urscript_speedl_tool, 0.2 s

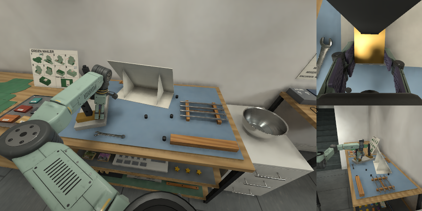R -340 490 501, -31 95 -9, -27 0 96, 53. Base. Camera 558, 0 66 75, 100 0 0

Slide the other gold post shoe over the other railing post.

speedl(in_tool([-0.085, 0.036, -0.028, 0.13, 0.04, -0.36]), a=5)
rq_move(162)
set_base([0.000, 0.000, 0.00])
